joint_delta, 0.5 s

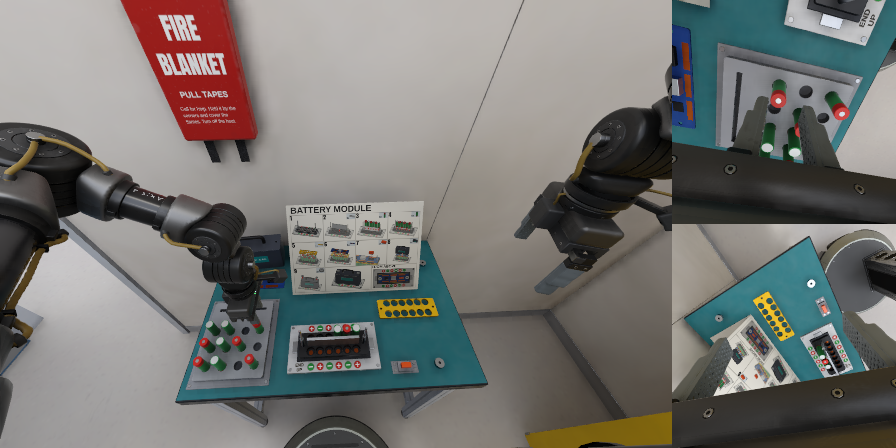R joints 145 53 -126 135 -76 29 -89, 373 -354 375, 0 1 -100, -96 28 0, 110. L joints 99 24 -125 123 -59 -10 94, 408 193 121, 0 -1 -100, -100 -1 0, 32. Torso joints 848. Base. Head -2 45. Camera 131 -3 707, 71 -2 -70, -3 -100 0

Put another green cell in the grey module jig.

R499497501501501500504500 L453525488466512466444500 B500500500
